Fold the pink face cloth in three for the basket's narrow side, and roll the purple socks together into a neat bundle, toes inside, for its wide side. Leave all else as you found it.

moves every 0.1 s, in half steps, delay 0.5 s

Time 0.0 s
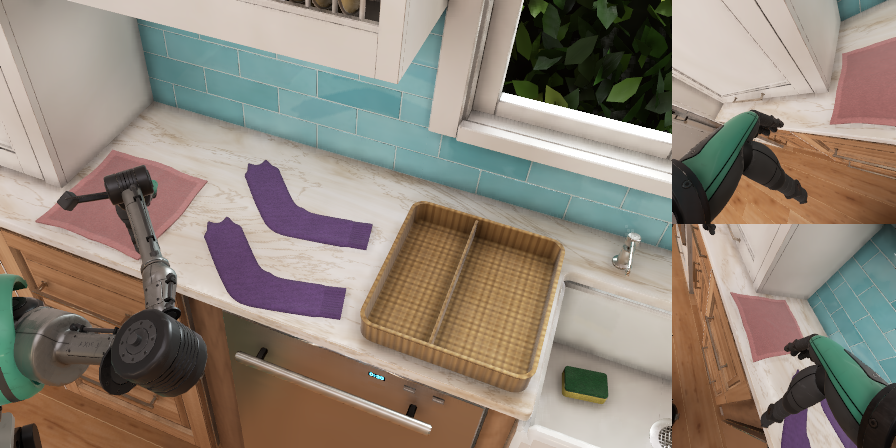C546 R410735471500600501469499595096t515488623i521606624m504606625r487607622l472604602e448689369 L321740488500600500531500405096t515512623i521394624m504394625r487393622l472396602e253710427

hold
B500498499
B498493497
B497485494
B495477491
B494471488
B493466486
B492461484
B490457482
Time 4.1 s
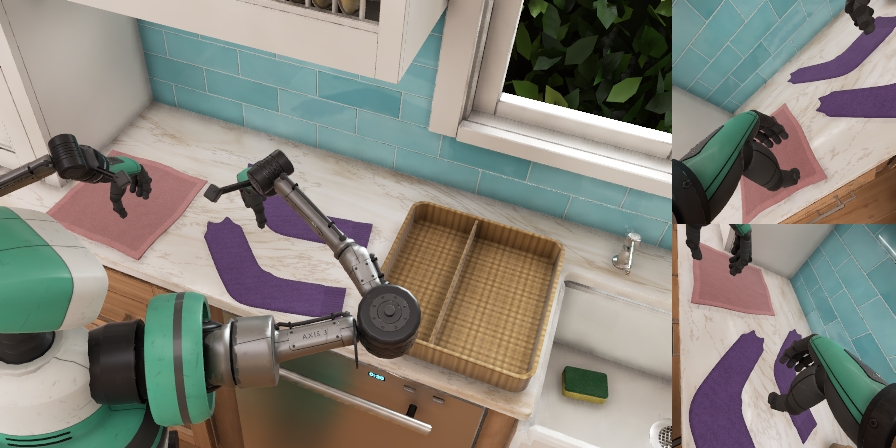C546 R464739488505600505458498591048t515515624i521578626m504578625r488578622l473582609e526708397 L401745495500600500452500412048t515485624i521422626m504422625r488422622l472420609e315718438

R430516570503480498500 L483516510500538500500
R434516568505480497500 L483516510500540500500
R436518567505480497500 L484516508500540500500
R436520567505480497500 L484516508500538500500
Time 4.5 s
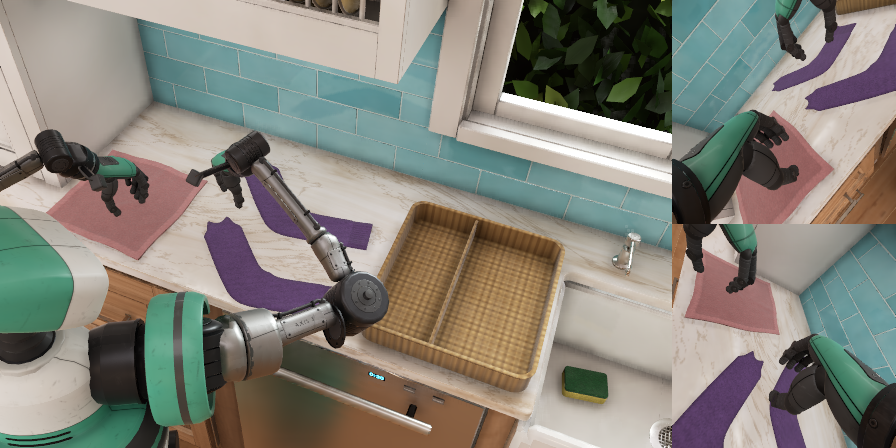C546 R452742501506600507448497585044t515517624i521576625m504576625r488578622l473579609e514732423 L398747497500600500433500426042t515481624i521425625m504424625r488422622l473420609e311720436

R438520564505480497500 L484518508500538500500
R442520559505482497500 L484516508500538500500
R445520557505482497500 L486516508500538500500
R449522555505480497500 L488518507501538502500
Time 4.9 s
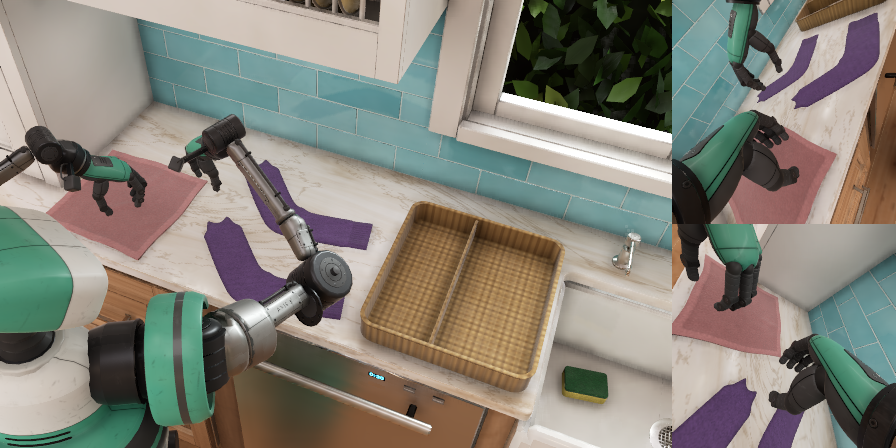C546 R435746518507599509434498575046t515516624i521577626m504577625r488578622l473579609e498737439 L393751500500600500412500452045t515483624i521424625m504423625r488422622l473420609e311724435

R456524550504480500500 L490518506501540502500
R458524547504480500500 L489518505500540500500
R462524542505482497500 L489518505500538500500
R466526537505482497500 L491518505500538500500
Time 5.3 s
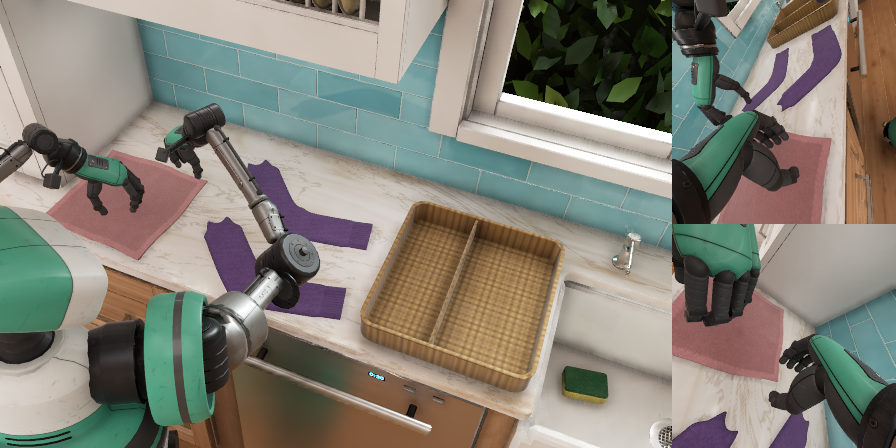C546 R422751532509599512424499565046t515516624i521577626m504577625r488578622l473579609e483737449 L390755501500600500402500479045t515483624i521424625m504423625r488422622l473420609e314727436

R475530532505482497500 L493518504500536500500
R479530527504484500500 L495520503500534500500
R485534518503488498500 L497526502501526502500
R490536511502492499500 L498532501501518502500
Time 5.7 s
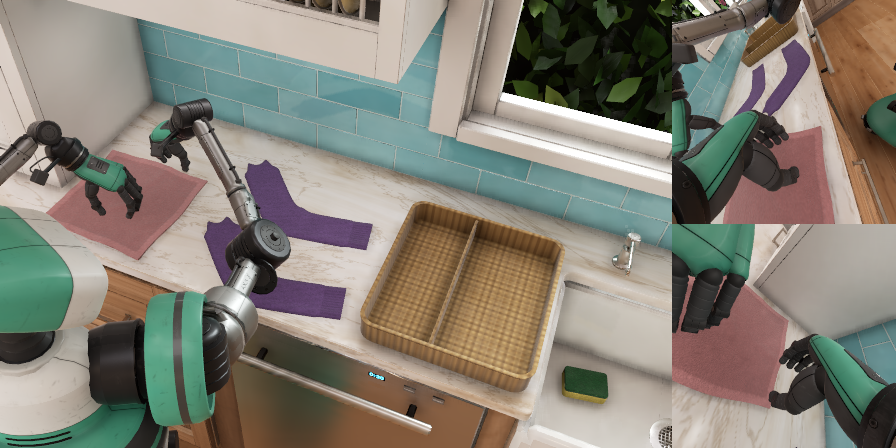C546 R412757542508599515415499553046t515516624i521577626m504577625r488578622l473579609e470734454 L387759503500600500400500508045t515483624i521424625m504423625r488422622l473420609e320728439

R494532506502494499500 L497530499
R498522501 L499524498500502500500
R500512500 L500514500
hold
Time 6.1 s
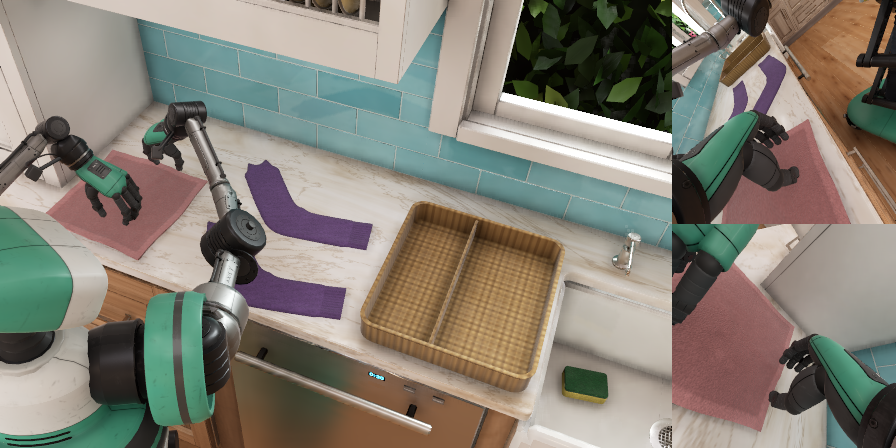C546 R407763548508598518410500543046t515516624i521577626m504577625r488578622l473579609e458731457 L386763504500600499405500532045t515483624i521424625m504423625r488422622l473420609e328727441

hold
hold
hold
hold
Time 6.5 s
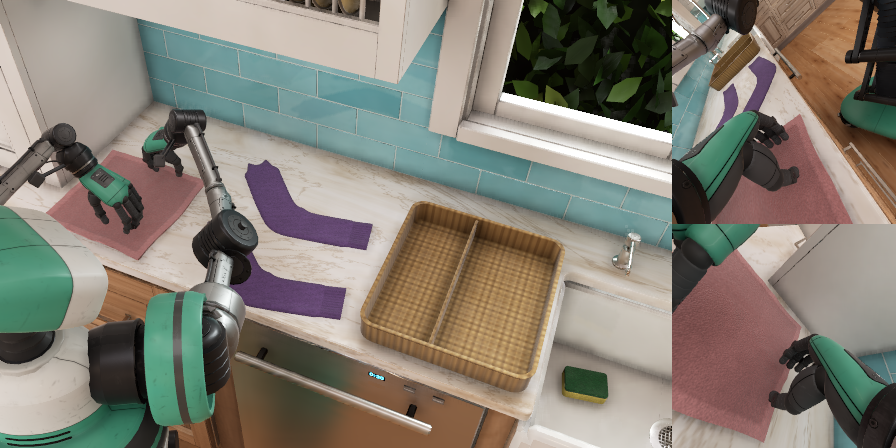C546 R405770550509598519408500539046t515516624i521577626m504577625r488578622l473579609e454731457 L385770504500600500408500539045t515483624i521424625m504423625r488422622l473420609e332728442

L499498498
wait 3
R497506499 L494506501
R493516500 L485516502
R493516500 L487516501
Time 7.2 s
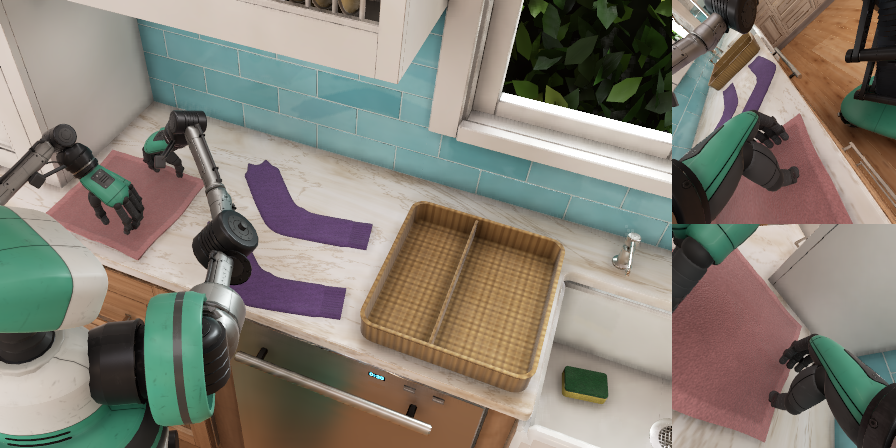C546 R405770550508598519408500539046t515516624i521577626m504577625r488578622l473579609e454731457 L385770504500600500408500539045t515483624i521424625m504423625r488422622l473420609e332729442

R497510499 L496510500
R500506500 L500506500
R501506502 L502506499
R501506502 L499506498
R500506500 L499506498
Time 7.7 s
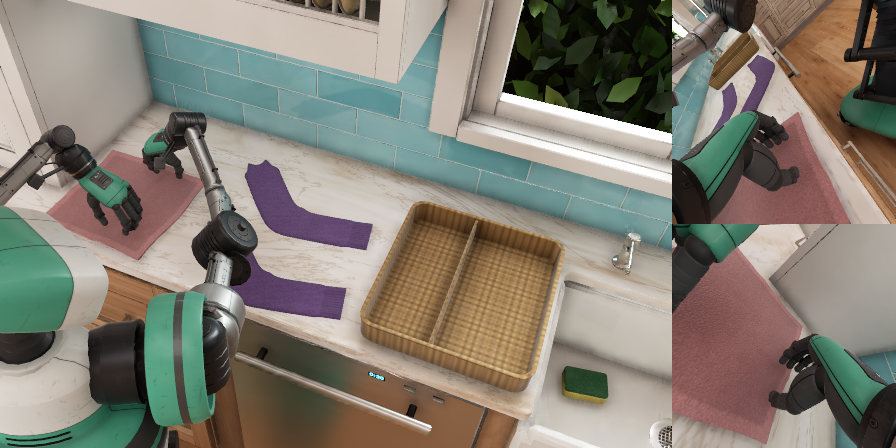C546 R405772550508598519408500539046t515516624i521577626m504577625r488578622l473579609e454732457 L384771504500600500408500539045t515483624i521424625m504423625r488422622l473420609e331729441

R500506500 L500506500
R501506502 L500504500
R501506502 L500504500
R500504500 L500506500
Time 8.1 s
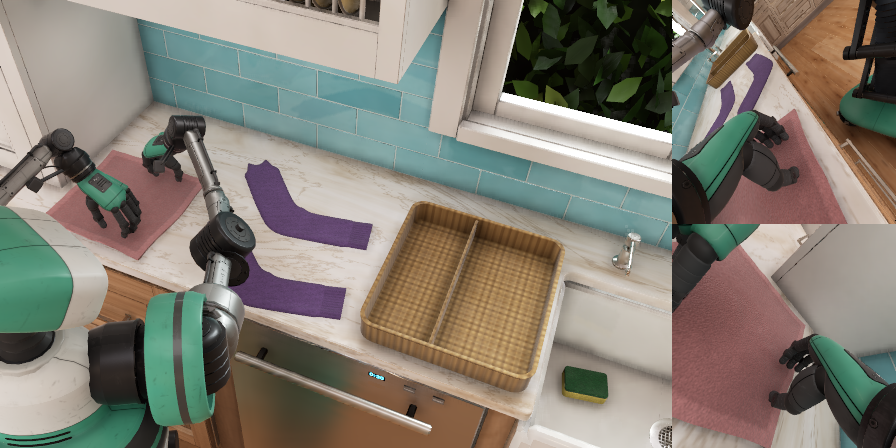C546 R404774550509598519408500539046t515516624i521577626m504577625r488578622l473579609e453732457 L383773504500600500408500539045t515483624i521424625m504423625r488422622l473420609e331730441

R500504500 L499506498
R500506500 L499506498
R500506500 L500506500
R501506502t500502500i500498500m500499500r500498500l500499500 L502506499t500499500i500501500m500501500r500502500
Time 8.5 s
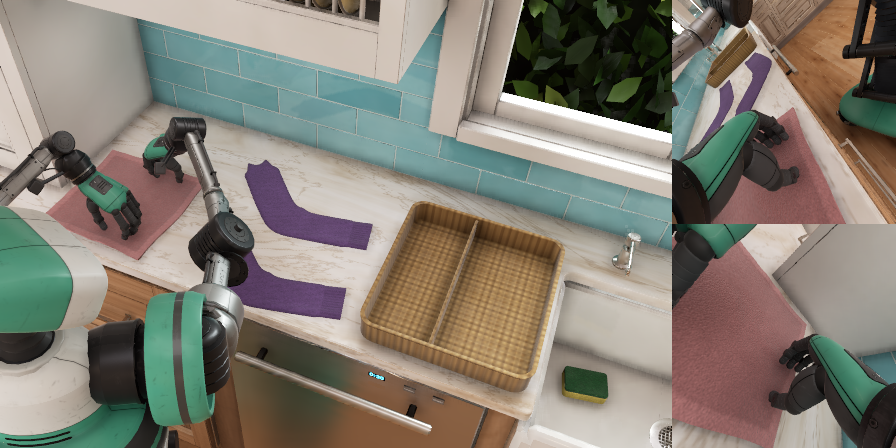C546 R405775551509598519408500539046t515516624i521577626m504577625r488578622l473579609e452732457 L383775504500600500408500539045t515483624i521424625m504423625r488422622l473420609e331731441

R501508502t500505500i500495500m500496500r500495500l500495500 L500506500t500495500i500504500m500504500r500505500l500504500
R501508502r500495500 Lm500504501r500505500
Rt500505500i500495500m500496500r500495500l500495500 L500506500i500504501m500504501r500505500l500504500
Rt500504500i500495500m500496500r500495500l500495500 L500508500t500496500i500504500m500504500r500505500l500504500
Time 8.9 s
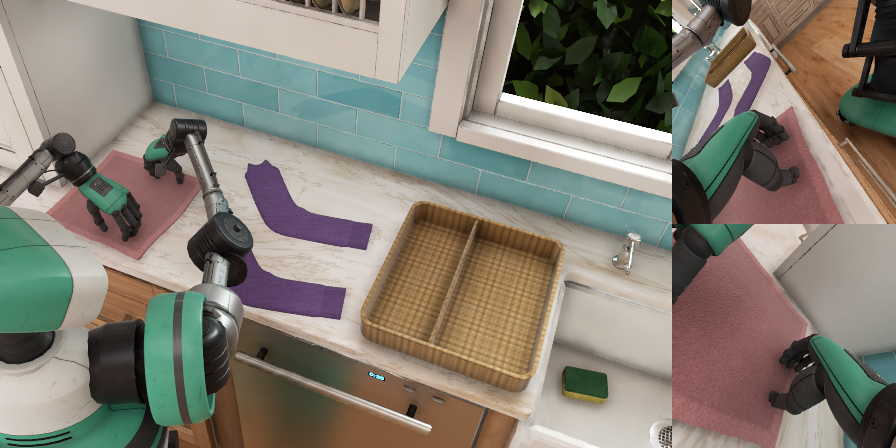C546 R405777551508598519408500539045t515516624i521577625m504577625r488578622l473579609e452733457 L383776504500600500408500539045t515483624i521424625m504423625r488422622l473420609e331731441

Rt500504500i500495500m500496500r500495500l500495500 Li500504500m500505500r500505500l500504500
R504510502t500504500i500495500m500496500r500495500l500495500 Lt500496500i500506500m500505500r500505500l500504500
Rt500505500i500494500m500496501r500495500l500495500 Lt500496500r500505500l500504500
Rt500505500m500496501r500495500l500495500 Lt500496500i500505500m500504500r500505500l500505500
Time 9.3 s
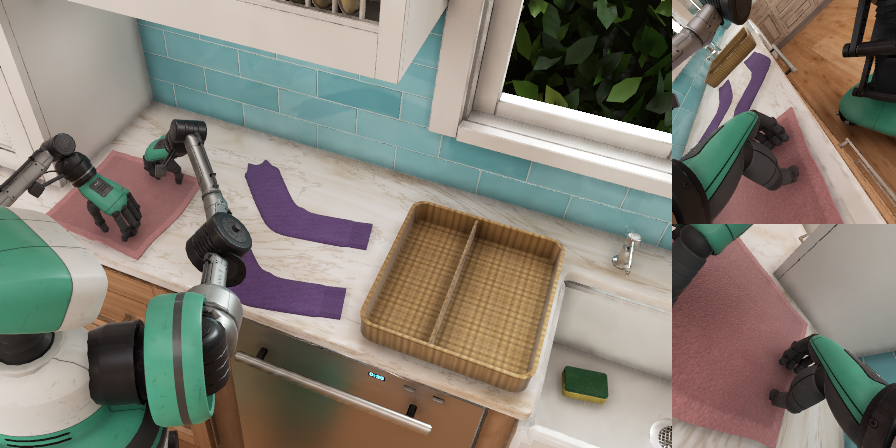C546 R404777551508598520408500539039t515520624i521574625m504574625r488574622l472576609e451732457 L383776504500600500408500539039t515481624i521427625m504426625r488426622l473423609e331731441

Rt500505500i501494500m500495500r500495500l500495500 Lt500496500i500506500m500504500r500505500l500505500
Rt500505500i501494500m500494500r500495500l500495500 Lt501496500m500504500r500505500l500505500
Rt500505500i500494500m500494500r500495500l500495500 L498506501t501496500i500505500m500504501r500505500l500505500
Rt500505500i500494500m500495500r500494500l500495500 Lt501495500i500506500m500504501r500505500l500506500
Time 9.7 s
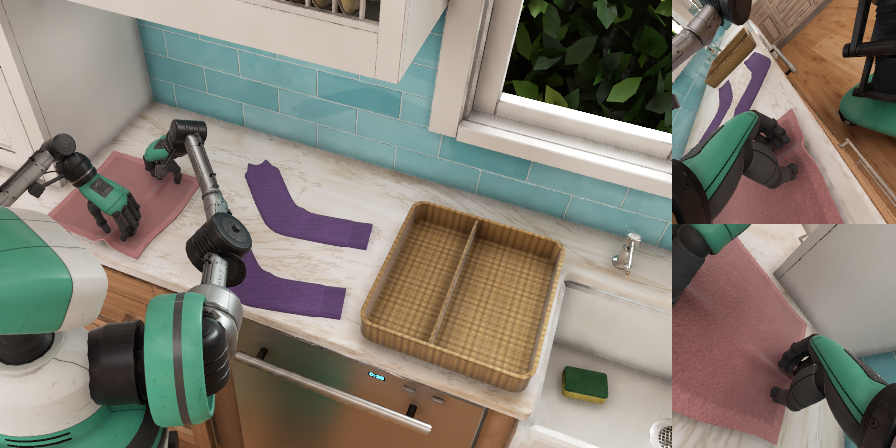C546 R404777551508598520408499539031t515523625i521570626m504569625r488568622l472570609e451732457 L384776504500600500408500539032t515478624i521431625m504431625r488432622l473428609e331732441

Rt500506500i500493500m500494500r500494500l500495500 Lt500495500i500506500m500504500r500505500l500506500
R504510500t500506500i500493500m500494500r500494500l500494500 L498508501t500495500i500506500m500505500r500505500l500506500
Rt500506499i500493499m500494499r500494500l500494500 Lt500495500i500506500m500505500r500505500l500506500
Rt500506499i500492499m500494499r500494500l501494500 Lt500495500i500506499m500505500r500506500l500506500
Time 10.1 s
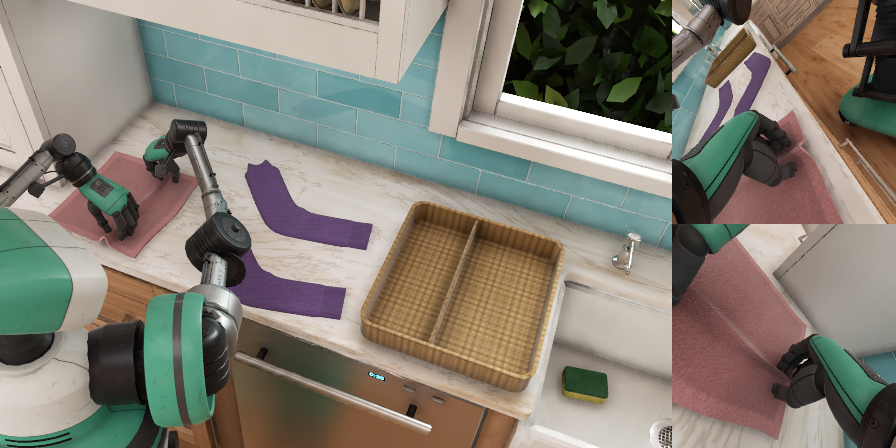C546 R404777551508598520408499539020t515529625i521565626m504563626r488562622l472563609e451732457 L383776504500600500408500539023t514474624i521437626m504436625r488438622l472434609e331732441

R504510502t500506499m500494499r500494500l501494500 Lt500495500i500507499m500505500r500506500l500506500
Rt500501499i500498499 Lt500494500i500506499m500505500r500505500l500506500
Rt500502499m500493499 Lt500493499m500505500
Rt501516495i499490497m500495498 Lt500497499i500503499m500505500
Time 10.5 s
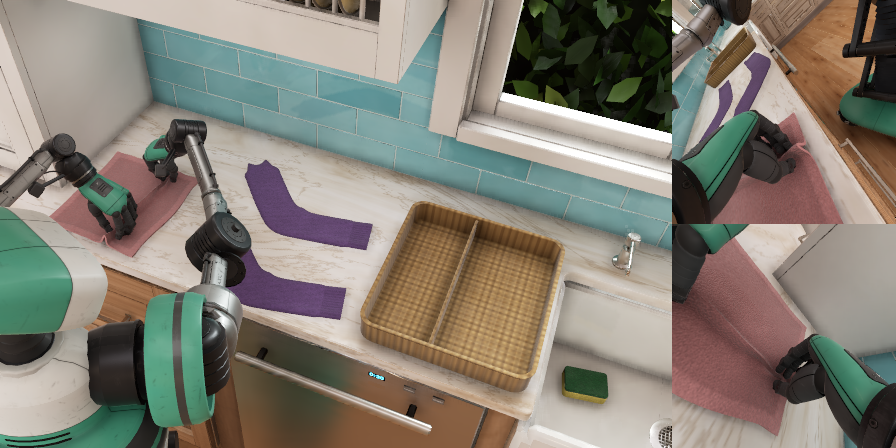C546 R404777551508598520408499539008t515535625i521558626m504556626r488555622l472557609e451732457 L383776504500600500408500539012t515469624i521443626m504441625r488445622l472441610e331732441

Rt504533486i499480492m501492495 Lm500506500
Rt506545475i498473487m501489492 Lt502482495i499509497m500504498
Rt507545474i500474487m501487492 L498508504t504466486i498517492m501507495
R505508504500502500500 Lt507452474i497524487m501510493
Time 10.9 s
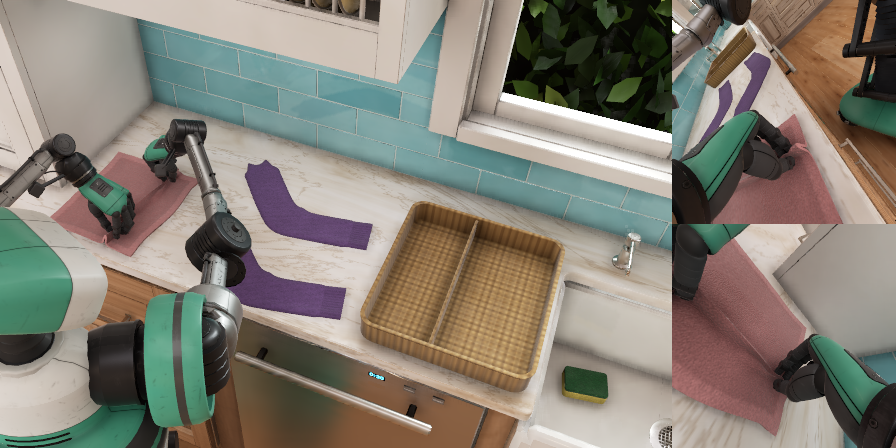C546 R404777551508598520408500539004t515535625i521555626m504553626r487548622l472550610e451732457 L383776504500600500408500539004t515466625i521448626m504447625r487451622l472449610e331732441

L498508501t507453473i497526486
R503510501 Li496526486
Lm503511494
hold
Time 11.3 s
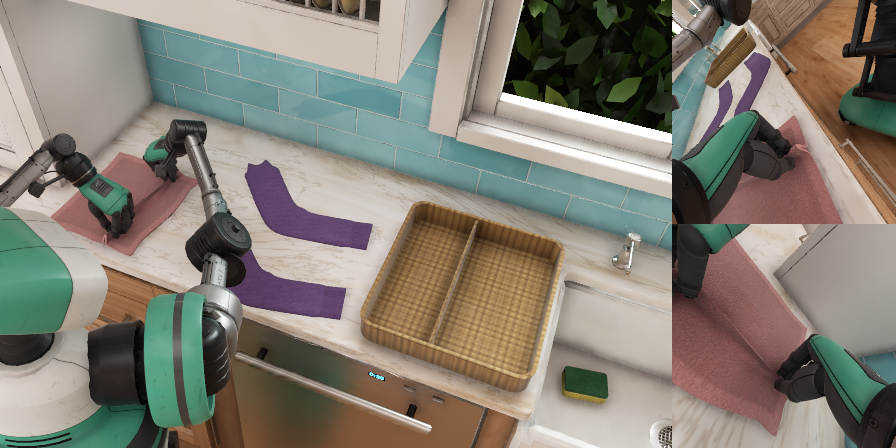C546 R404777551508598519408500539000t513537625i517553626m503551626r488547622l473549609e451732457 L384776504500600500408500539002t514468625i521450625m504451626r487452622l472451610e331732441

hold
R503504501 L500502500
R503494501 L500494500
R503474501500500500500 L500474500499502498500
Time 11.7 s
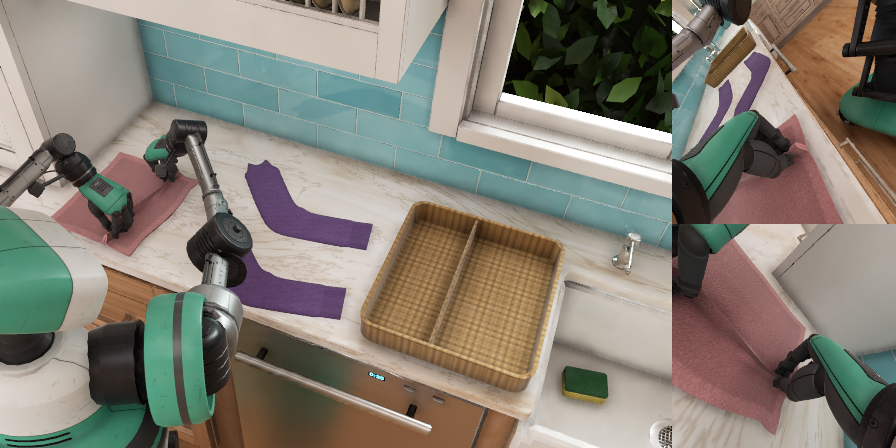C546 R404777551508598520408499540000t516538625i521553626m508551626r488547622l473549609e452733457 L383776504500600500408500539000t515463625i521449626m502450625r487452622l472451610e331731441

R501448502501500502500 L500450500
R502426499503500505500i497473486 L499426498497502495500
R501412497502502508500 L499414498496502493500
R503408493502502508500 L503410493497500490500
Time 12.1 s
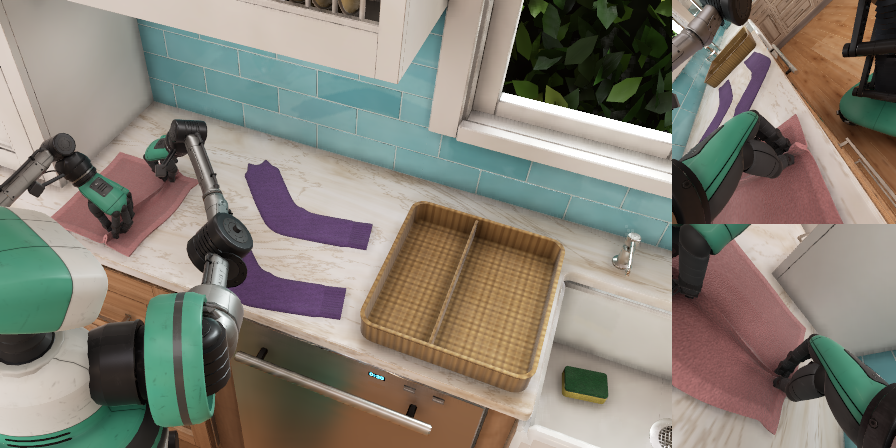C546 R404776551508598519408499540000t516538625i521553626m508551626r488547622l473549609e452733457 L383776504500600500408500539000t515463625i522449626m504450625r487452622l472451610e331731441

R506408487502498508500 L508410486497500490500
R509414476502494508500 L514414473497496490500
R512422462501492509500 L524420459498492492500e464492494
R513426452501490509500 L530426449498488492500e454498490
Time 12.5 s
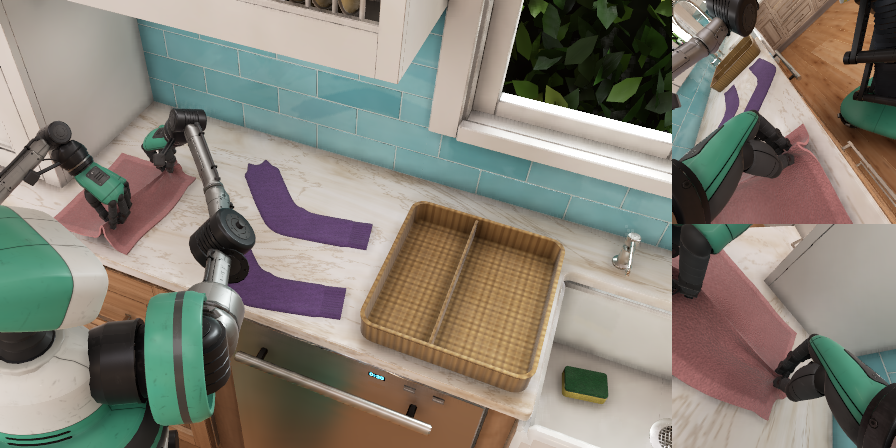C546 R404767551506598520408498540000t516538625i521553626m508551626r488547622l473549609e454730457 L383766504502600499409502540000t515463625i522449626m504450625r487452622l472451610e331727442

R515430448501488509500 L533428443497488490500
R517438443502486511500e546508491 L535436439497486490500
R518444437502484511500e548510487 L539446437497486490500
R519456432502482511500e547516485 L543456429495484489500
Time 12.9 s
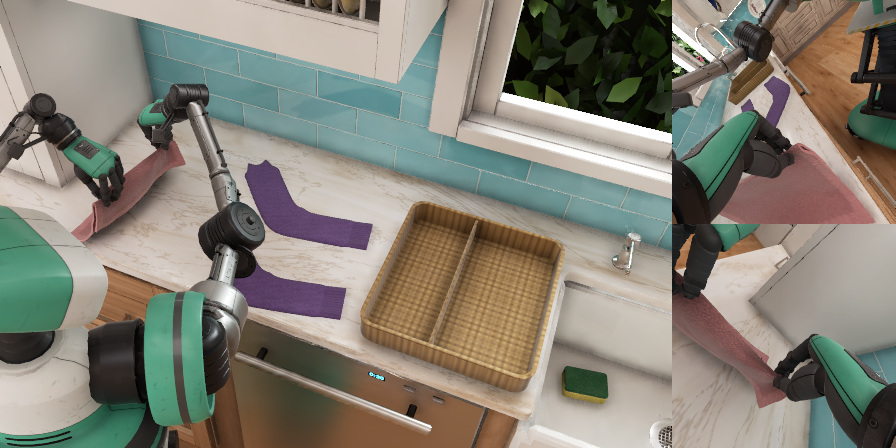C546 R405747549500598522408491539000t517538625i522553626m508552626r488547622l473549609e459726458 L385747501509600497409510539000t515463625i522449626m504450625r487452622l472451610e330722442

R521466426500482512500 L547464423495484489500
R520476422500480512500 L548474421497482488500
R522482421501480513500 L548480421497482488500
R522488421500480512500 L548486421496482486500
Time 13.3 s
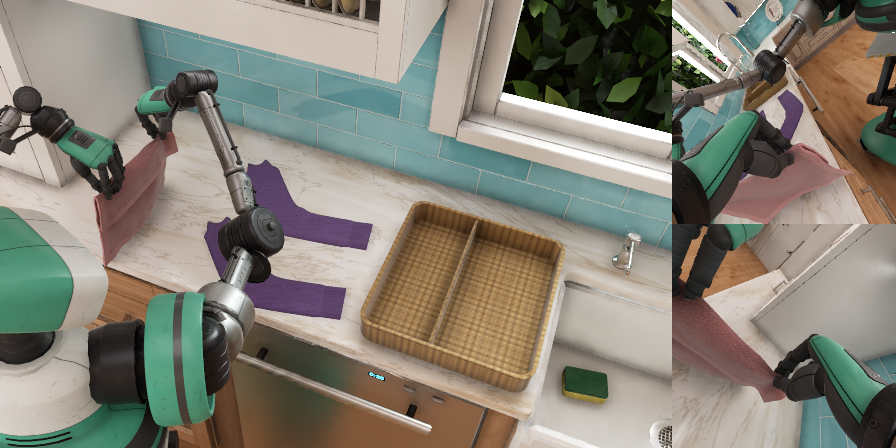C546 R408732538491597524406484531000t517538624i522553626m508552626r488547622l473549609e468728456 L392731489515599496406516531000t515463625i522449626m504449625r488452622l472451610e321722440

R521494426500482512500 L546490425497482488500e478512487
R516498441501486509500 L535496441497486490500e482506490
R510500459500490507500 L524498462496492493500
R504500479499492503500 L512500481498496497500
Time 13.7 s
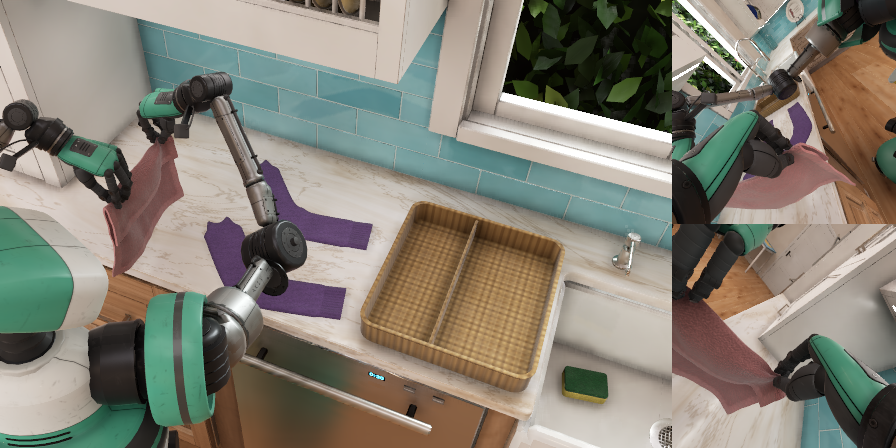C546 R412724523480595524405476518000t517538624i522554626m508552626r488547622l473549609e479733452 L403723473524597497405524518000t515463624i522449626m504449625r488453622l472451610e314726437

R501502495498496501500
L500500500
hold
hold
